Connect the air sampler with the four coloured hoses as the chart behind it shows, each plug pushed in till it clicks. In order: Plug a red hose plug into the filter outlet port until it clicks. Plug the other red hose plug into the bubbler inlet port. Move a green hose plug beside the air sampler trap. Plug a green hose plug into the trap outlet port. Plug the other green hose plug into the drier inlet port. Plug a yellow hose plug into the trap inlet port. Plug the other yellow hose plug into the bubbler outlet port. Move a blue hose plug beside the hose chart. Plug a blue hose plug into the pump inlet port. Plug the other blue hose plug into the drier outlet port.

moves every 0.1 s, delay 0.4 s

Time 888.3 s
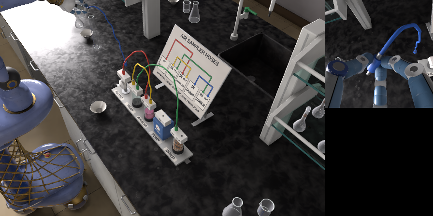C549 R405718604558565550505558419009t500482649i508507648m493507648e307678519

hold
hold
hold
hold
hold
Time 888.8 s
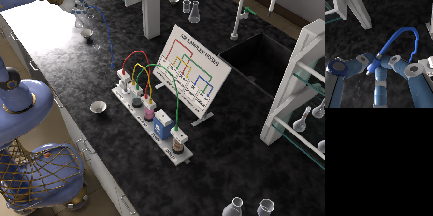C549 R405718604558565550505558419009t500482649i508507648m493507648e307678519

hold
hold
hold
hold
hold
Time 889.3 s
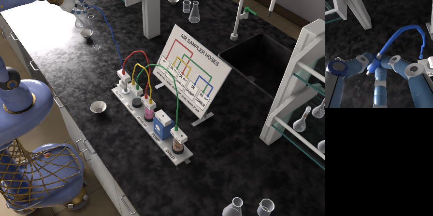C549 R405718604558565550505558419009t500482649i508507648m493507648e307678519

hold
hold
hold
hold
hold
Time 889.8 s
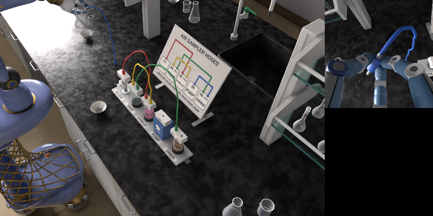C549 R405718604558565550505558419009t500482649i508507648m493507648e307678519

hold
hold
hold
hold
B499500500
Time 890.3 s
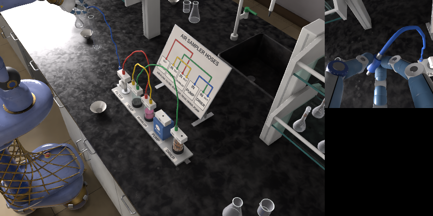C549 R405718604558565550505558419009t500482649i508507648m493507648e307678519

B491500500
B477499500
B464498500
B454497500
B446497499
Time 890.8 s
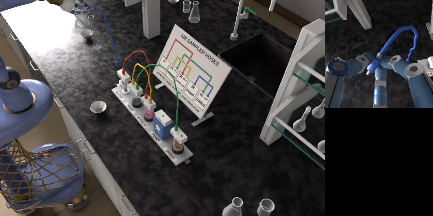C549 R405718604558565550505558419009t500482649i508507648m493507648e307678519

B441497499
B440497500
B444497500
B450497500
B460497500
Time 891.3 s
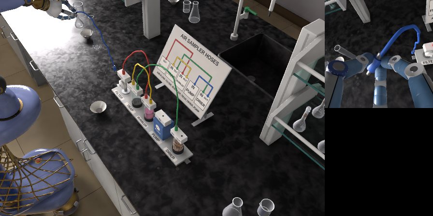C549 R391718593558565550505558419009t500482649i508507648m493507648e291678506

B473498500
B487499499
R502501502500500500500 B497497498
B502490494
B504480489
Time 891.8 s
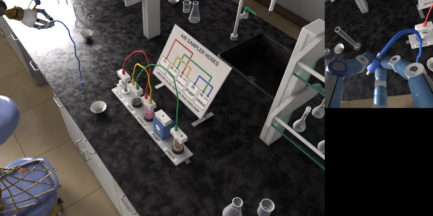C549 R366717573558564550505558419009t500482649i508507648m493507648e269678488

B506471484
B508464479
B509457474
R501500499 B509451471
B510445468
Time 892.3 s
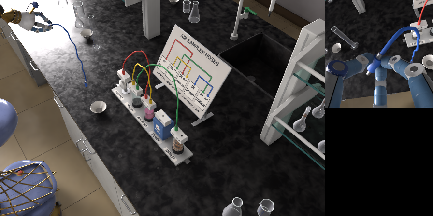C549 R369718566559564549504558419009t500482649i508507648m493507648e270678483

B510441466
B511437464
B511436463
B511436463
B511437464
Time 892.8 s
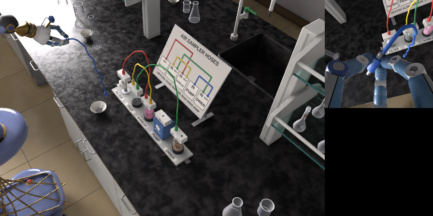C549 R394718537563564543495559419009t500482649i508507648m493507648e287678464

B511440465
B510444467
B509448470
B508455474
B507461478
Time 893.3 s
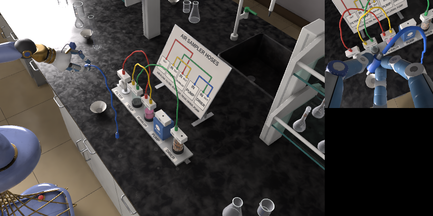C549 R424718493569564534484559420009t500482649i508507648m493507648e308678436

B506469483
B505478487
B503487492
hold
hold
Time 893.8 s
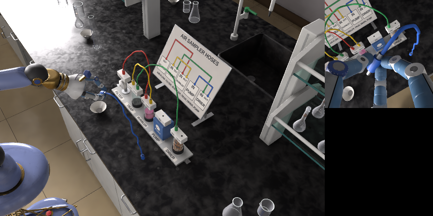C549 R443718456572564526476559423009t500482649i508507648m493507648e321678412

hold
hold
hold
hold
hold
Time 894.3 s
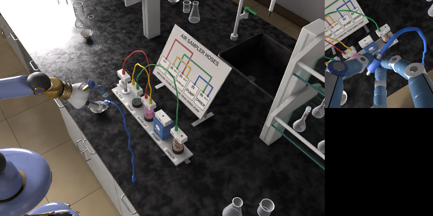C549 R447718447573564525474559423009t500482649i508507648m493507648e324678406

hold
hold
hold
hold
hold
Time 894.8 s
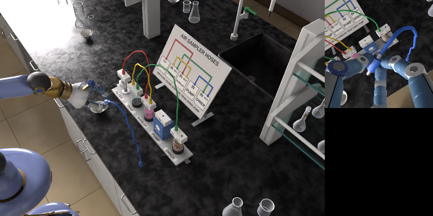C549 R447718447573564524474559423009t500482649i508507648m493507648e324678406

hold
hold
hold
hold
hold
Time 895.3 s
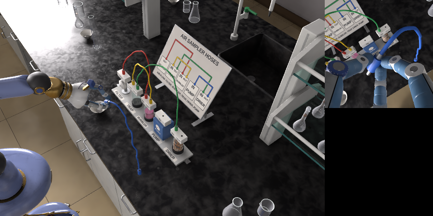C549 R447718447573564524474559423009t500482649i508507648m493507648e324678406

hold
hold
hold
hold
hold
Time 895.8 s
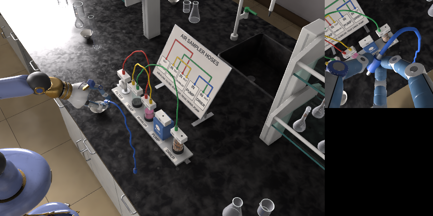C549 R447718447573564524474559423009t500482649i508507648m493507648e324678406

hold
hold
hold
hold
hold
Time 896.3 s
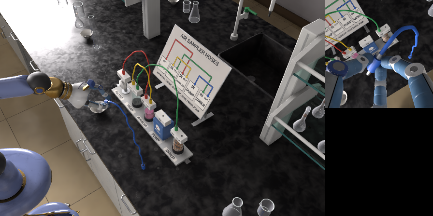C549 R447718447573564524474559423009t500482649i508507648m493507648e324678406

hold
hold
hold
hold
hold
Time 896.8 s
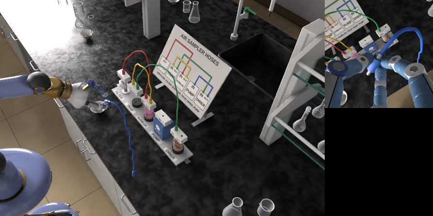C549 R447718447573564524474559423009t500482649i508507648m493507648e324678406

hold
hold
hold
hold
hold
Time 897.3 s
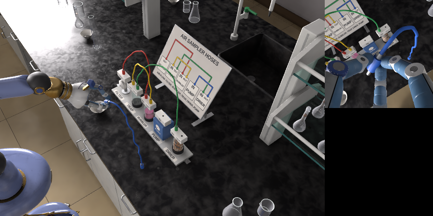C549 R447718447573564524474559423009t500482649i508507648m493507648e324678406

hold
hold
hold
hold
hold
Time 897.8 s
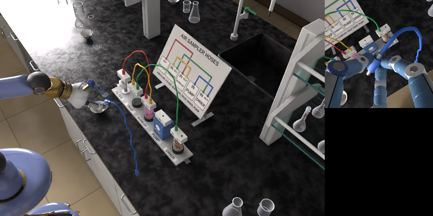C549 R447718447573564524474559423009t500482649i508507648m493507648e324678406

hold
hold
hold
hold
hold
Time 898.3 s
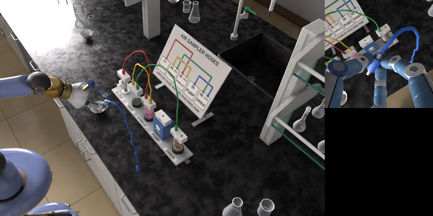C549 R447718447573564524474559423009t500482649i508507648m493507648e324678406

hold
hold
hold
hold
hold
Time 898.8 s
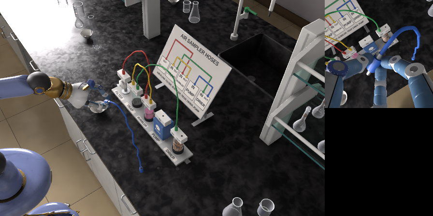C549 R447718447573564524474559423009t500482649i508507648m493507648e324678406

hold
hold
hold
hold
hold
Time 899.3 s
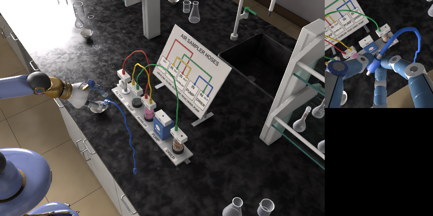C549 R447718447573564524474559423009t500482649i508507648m493507648e324678406

hold
hold
hold
hold
hold
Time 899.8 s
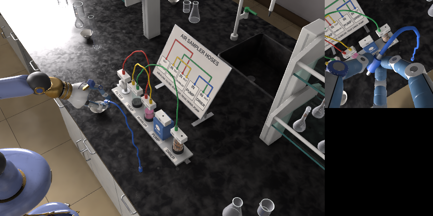C549 R447718447573564524474559423009t500482649i508507648m493507648e324678406

hold
hold
hold
hold
hold
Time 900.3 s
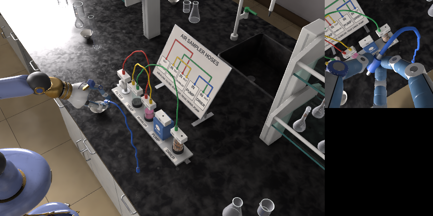C549 R447718447573564524474559423009t500482649i508507648m493507648e324678406

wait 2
R499510501
R499522503500499500500
R499532505500498501500
R498539506
R498543506499498501500
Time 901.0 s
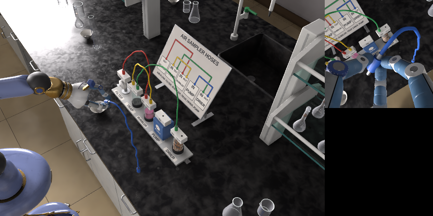C549 R447718447573564524474559423009t500482649i508507648m493507648e324678406

R498544507499497500500
R501544509499496498500
R504543511498495495500
R507535511497493492500
R510528511497492491500
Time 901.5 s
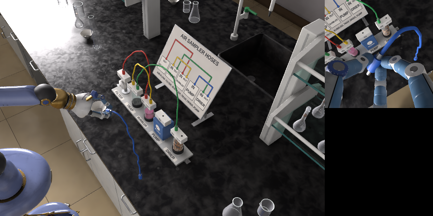C549 R446733450571565526475558423009t500482649i508507648m493507648e326678407

R511524511498492489500
R514522514497490486500
R518520517496488483500
R521520517496487482500e539509532
R521520517496487481500
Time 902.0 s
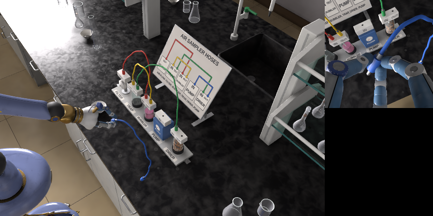C549 R449756455575559531489556418009t500482649i508507648m493507648e338678409

R521519519495487481500
R524518519495489481500
R528517523493495480500
R531516527491502480500
R530510529490510483500
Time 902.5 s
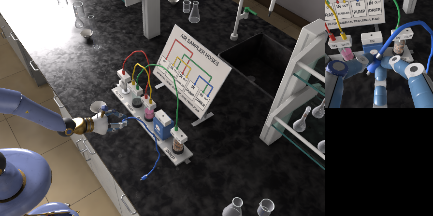C549 R459767464581538544523548415009t500482649i508507648m493507648e357681423

R528505527490516487500e501527548
R524502526491520490500
R522500526492521492500
R522499525493522492500t500508496i498496499m500496498
R523500525493522492500t500513493i497493498m499493496
